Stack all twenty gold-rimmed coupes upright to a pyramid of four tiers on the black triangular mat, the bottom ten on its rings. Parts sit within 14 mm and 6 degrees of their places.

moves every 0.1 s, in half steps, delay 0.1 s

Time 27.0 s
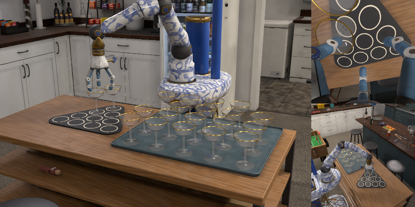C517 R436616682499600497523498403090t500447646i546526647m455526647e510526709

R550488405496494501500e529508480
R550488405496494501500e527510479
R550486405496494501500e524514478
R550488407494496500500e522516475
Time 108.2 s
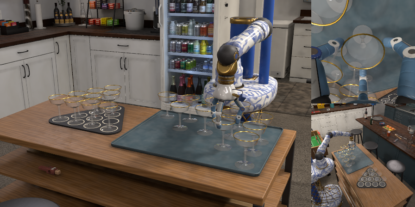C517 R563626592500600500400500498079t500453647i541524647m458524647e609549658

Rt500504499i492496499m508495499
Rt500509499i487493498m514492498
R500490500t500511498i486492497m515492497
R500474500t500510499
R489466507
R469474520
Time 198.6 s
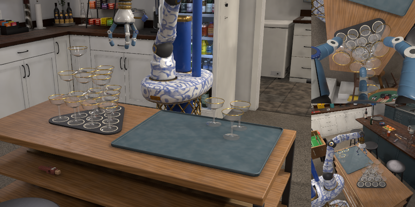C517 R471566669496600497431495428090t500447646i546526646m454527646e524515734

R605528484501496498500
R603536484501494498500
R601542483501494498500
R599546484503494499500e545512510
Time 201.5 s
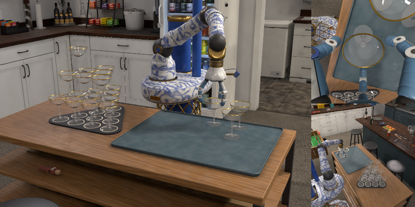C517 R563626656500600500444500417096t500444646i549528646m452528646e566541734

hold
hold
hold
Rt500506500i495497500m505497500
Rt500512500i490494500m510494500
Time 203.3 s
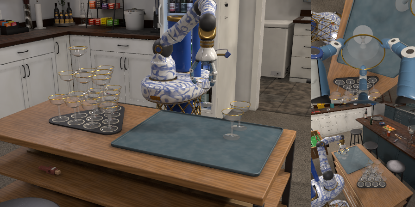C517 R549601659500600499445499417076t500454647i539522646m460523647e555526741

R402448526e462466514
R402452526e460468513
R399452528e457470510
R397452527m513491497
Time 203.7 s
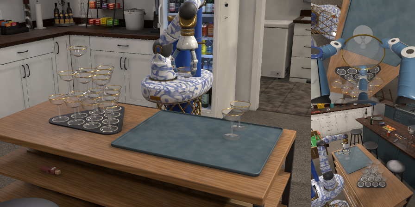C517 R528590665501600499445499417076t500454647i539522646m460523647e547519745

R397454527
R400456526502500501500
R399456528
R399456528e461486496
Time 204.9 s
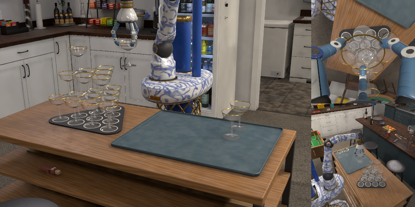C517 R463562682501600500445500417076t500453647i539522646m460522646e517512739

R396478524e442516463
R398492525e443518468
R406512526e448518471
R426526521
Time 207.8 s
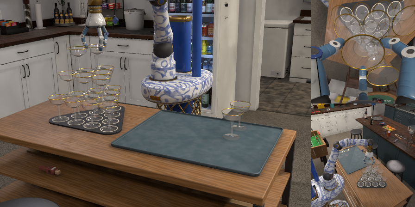C517 R432569689500600500444500417081t500451647i541523646m457524647e503517730

Rt500495500i505503500m496502500
Rt500497500i504503500m497502500
hold
hold
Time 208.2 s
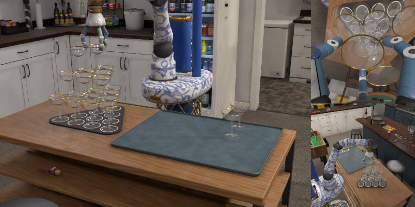C517 R433569689500600500444500417090t500447647i545526646m454526647e503517730

R500490500m500501500
R502472501
R509466499
R520474496
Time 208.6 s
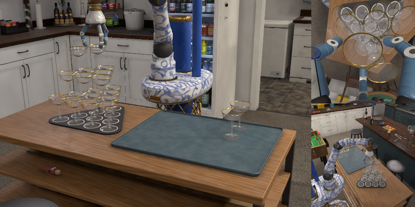C517 R433565689500600500444500417090t500447647i546526646m454526647e502516731

R541486488
R565494478500498500500e543488515
R586498472e554486521
R597500469e556486530
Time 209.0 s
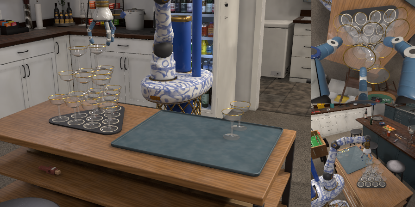C517 R446563685499600500445499416090t500447647i546526646m454526647e510514734

R604500469498498499500e553488533
R604500467
R604502467498498499500
R604502467
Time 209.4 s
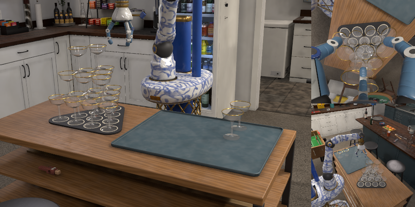C517 R469563678499600499446498416090t500447647i546526646m454526647e521511741

R606502468e541502515
R606504468498498499500e543506509
R604508467
R604510469498498499500
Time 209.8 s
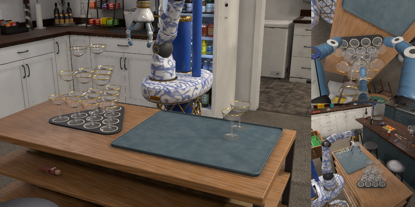C517 R492564671498600498447497415090t500447647i546526646m454526647e530512744

R604512467
R604514467
R606520470498498499500e544520493
R603524471e547522491
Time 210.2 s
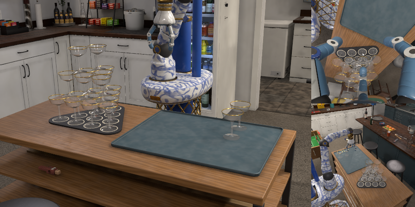C517 R514568665498600497448497415090t500447647i546526646m454526647e539515744

R601532472498498499500e543524490
R596540473498498499500e541526490
R596548475498498499500
R593552476498498499500
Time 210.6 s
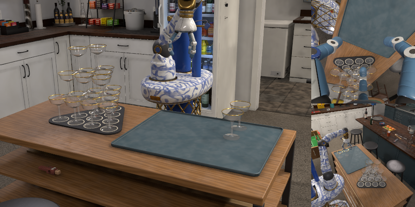C517 R536576659497600497449496414090t500447647i546526646m454526647e548521741

R593554476498498499500
R594554474498498499500
R592552472496496499500e539542481
R592550472e539546476
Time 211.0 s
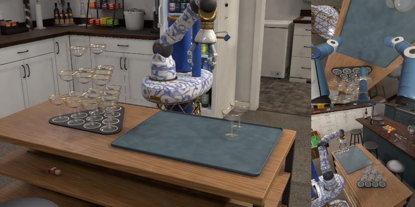C517 R556588653497600496450495414090t500447647i546526646m454526647e557530737

R593550470
R594550468498498499500
R589554469
R585560470496498499500
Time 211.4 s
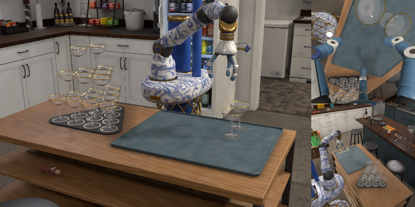C517 R576599647496600496451494413090t500447647i546526646m454526647e563542730

R573568474
R555576479498498499500
R536570486
R515556492e515530498
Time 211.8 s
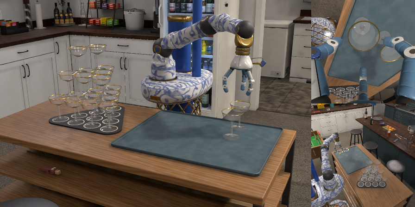C517 R589615643496600495452494413090t500447647i546526646m454526647e566554724

R503534497
R500512500498498499500
hold
R500498500
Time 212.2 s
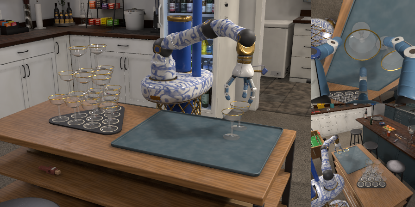C517 R589619643496600494452493412090t500447647i546526646m454526647e568555724

Rm499500500
R500508500t500497500i503502500m497502500
R498524499
R498532499
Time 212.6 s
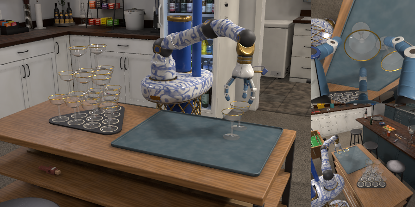C517 R589621643496600494452493412094t500445647i548527646m452528647e568556724

R499530497
R498522499
R498514499
R500506500
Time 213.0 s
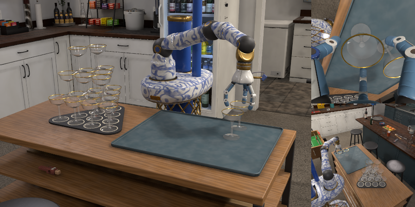C517 R589626642496600494452493412096t500444647i548528646m452528647e569558724

R500502500
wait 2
Rt500504500i497498500m503498500
Rt500510500i492496500m508495500
Rt500512500i489494500m510494500
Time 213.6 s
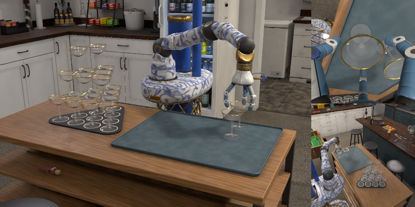C517 R589627642496600494452493412088t500448647i546526646m455526647e569558724

Rt500506500i495497500m505497500
Ri496498500m504498500
Rt500506499i492495499m509494499
Rt500510498i487492498m514492497
hold
R500494500
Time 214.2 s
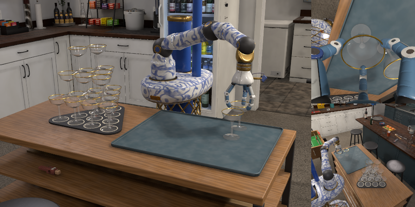C517 R589627642496600494452493412076t500454646i540523646m460523646e569558724

R500478500m512492498
R496464501i487494498m511492498
R480460504
R458460508
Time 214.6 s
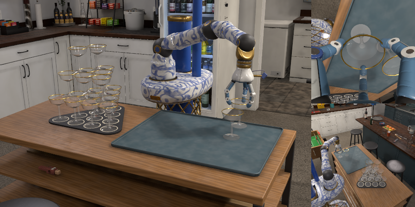C517 R588622642496600494452493412076t500454646i540523647m460523646e568555725

R434456511
R415454511e486450525
R405452515500502500500e482450524
R403450516e477450520
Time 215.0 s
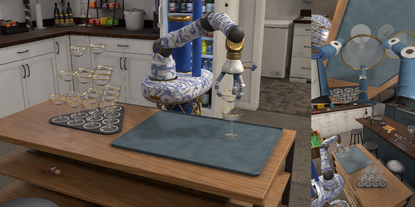C517 R573613644497600493452493412076t500454646i539523647m460523646e565544730

R399450517502500501500e472452516
R399452517
R399452515
R399452515
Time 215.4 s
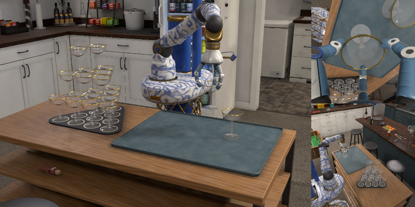C517 R552603648498600494452493412076t500454646i539523647m460523646e558533734

R397452516
R399452517i489493498m512492498e463470503
R401450516e464474501
R401452516e461474498
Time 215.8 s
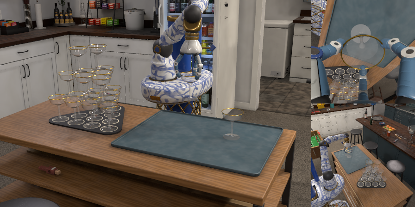C517 R531593651497600493452493412076t500454646i539522647m460523646e549526735

R399452517e457476497
R400452517e458480495
R401452516502502501500
R401454516
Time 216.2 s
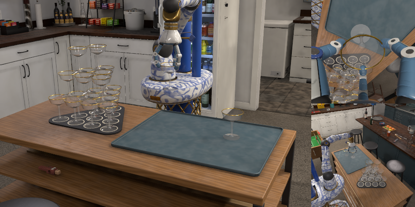C517 R509582655497600494452493412076t500454646i540522647m460523646e540521734

R401454516
R400454517
R401454516
R399456515e453500477
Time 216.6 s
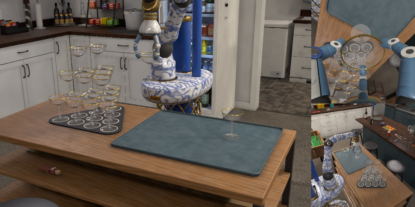C517 R488573658498600494452494413076t500454646i540522647m460523646e528518732

R400456513e451504475
R402458514e443508474
R401460516e435512474
R399462515m511491498e429514472
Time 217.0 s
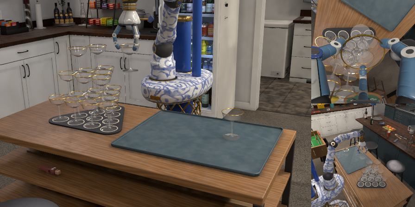C517 R466563661497600494452493412076t500454646i540522647m460523646e516520726

R397470516e425516473
R397484516
R403500516
R416516514
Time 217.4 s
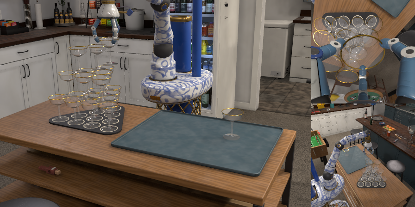C517 R444558664498600494452493412076t500454646i539522646m460522646e499524721

R443526510
R469526505
R489514503
R497504501
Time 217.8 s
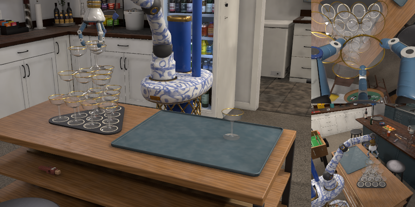C517 R433563666498600493452493413076t500453646i539522646m460522646e494526720

hold
hold
hold
R500504500502500501500
R502508501
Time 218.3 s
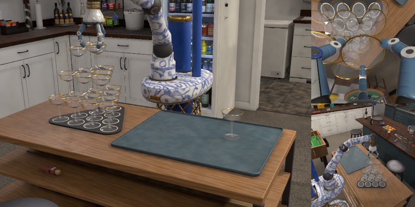C517 R433564666497600493452493413076t500453646i539522646m460522646e495526720

R502510501i489492498
R499510502
R499510502
R500510500
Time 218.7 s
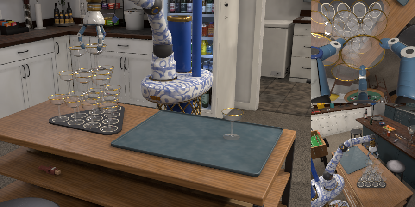C517 R433566666497600494452493413076t500453646i539522647m460522646e496526720

R502510501
R500510500
R500510500
R500508500
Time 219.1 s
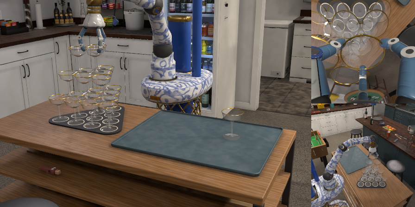C517 R433569666497600494452493413076t500453646i539522647m460522646e497526719

R500504500
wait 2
R500502500t500507499i493495498m507495499
Rt500502500i498499500m502499500
Rt500499500i501500500m499500500
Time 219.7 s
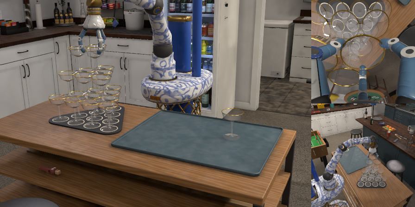C517 R433570666497600494452493413077t500453646i539522646m459522646e497526719

R500500500t500499500i501501500m499501500
Rt500498500i502501500m498501500
Rt500498500i502501500m498501500
Rt500495500i505503500m496503500
hold
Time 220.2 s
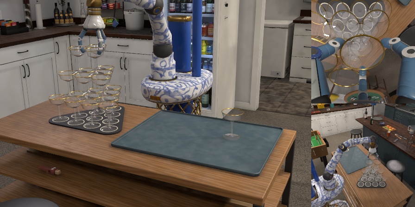C517 R433570666497600494452493413083t500449646i542523646m457524646e497526719

Rt500498500
Ri501502500
R500494500
R501478503
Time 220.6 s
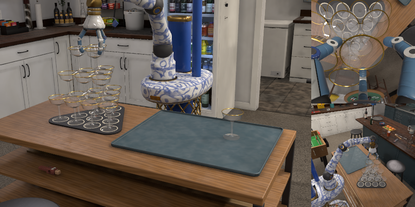C517 R433569666497600494452493413090t500447646i545526646m454526646e497526719

R504464501
R511464499
R523472493498500499500
R546484485e531494501
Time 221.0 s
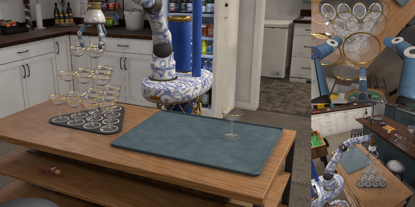C517 R436562666497600494452493413090t500447646i545527646m454526646e496525721

R567494479496500499500e549490503
R587500470
R598500467496500499500
R602500467496500499500
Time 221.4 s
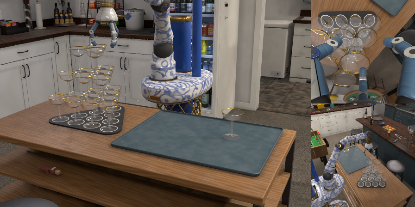C517 R453562660497600491452491413090t500447646i545527646m454526646e509522722

R605500465496500499500
R603502465496500499500e555496513
R602506467496500499500e553500510
R602510467496500499500e550502509
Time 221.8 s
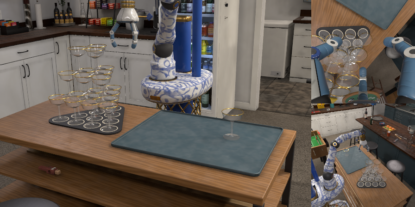C517 R476563652497599489452489413090t500447646i545527646m454526646e521521725

R603514465496498499500e546506508
R601520464494498498500e544508505
R600524466e545510503
R598528467496500499500e544512501
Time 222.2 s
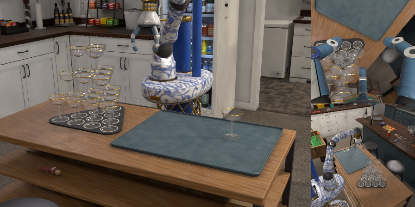C517 R498567645498599486452487413090t500447646i545527646m454526646e531522727

R599534466494500498500e542516500
R597540465e540520498
R596544467496500499500e539524495
R594546468494498498500e540524493
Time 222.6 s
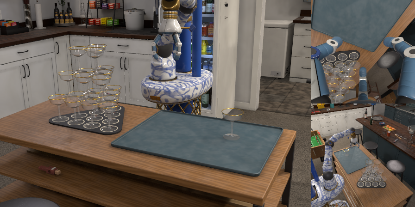C517 R519575637498599484452485414090t500447646i545527646m454526646e540527726

R591550469e540528493
R589552469494500498500e536530490
R589554469494500498500e537536488
R589552469
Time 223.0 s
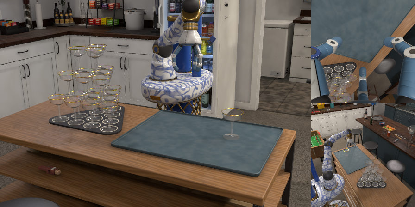C517 R538587631499598480452482414090t500447646i545527646m454526646e548534724

R591552469494498498500
R589554469
R589552469494500498500
R589554469494500498500
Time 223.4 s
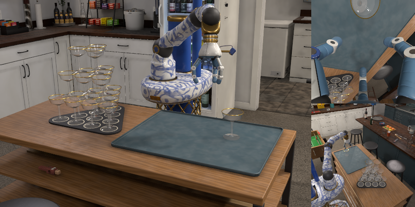C517 R558598624499598478452480415090t500447646i545527646m454526646e554544719

R584558472
R572564476494498498500
R556566482
R533554489497500497500
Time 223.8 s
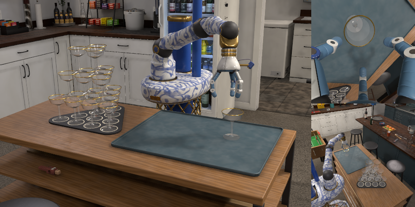C517 R574612619500597475452478415090t500447646i545527646m454526646e557556714

R515538492497500497500
R505518497
R502504501
hold
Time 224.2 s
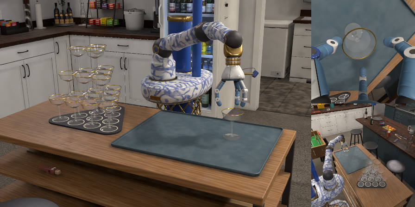C517 R576617618501597474452478415090t500447646i545527646m454526646e558558714

hold
R499506497t500497500i504502500m497502500e504510499
R499512497t500496500m496503500
R501518498
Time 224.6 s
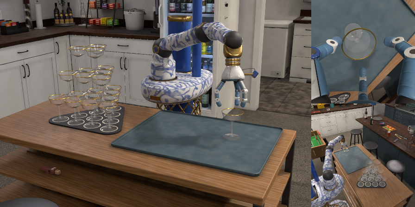C517 R576618618501597474452478415095t500444646i548528647m452527646e558559714

R500524500i502501500
R499536497
R499544496
R499538496
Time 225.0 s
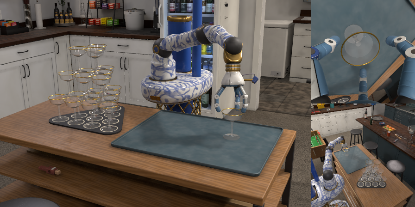C517 R576625617501597474452478415099t500443646i550529647m450529646e559562713

R501524498
R501510498
hold
hold
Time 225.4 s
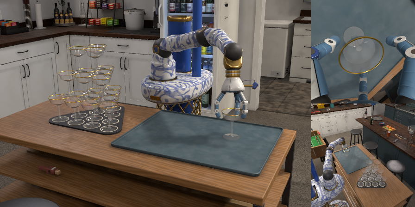C517 R576629617501597474452478415099t500443646i550529647m450529646e559564713

hold
Rt500507500i495497500m505497500
Rt500512500i490494500m510494500
Rt500511500i490494500m511494500
Rt500509500i490494500m510494500
Rt500501500i497498500m503498500
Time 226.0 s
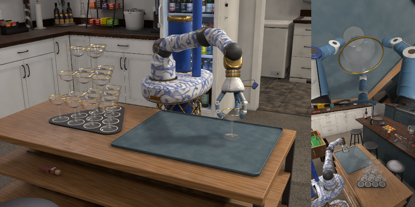C517 R576629617501597474452478415077t500454647i540524647m460523646e559563713

Rt500504499i495497499m506497499
Rt500509498i490494498m511493498
Rt500510498i488493497m513492497
R497490501
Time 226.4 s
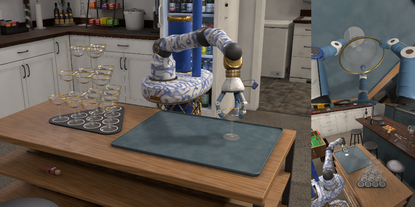C517 R576629617501597474452478415073t500455646i538522646m462522646e559564713

R492474504i489494498
R478460510
R454454519500502500500
R435448528500504500500
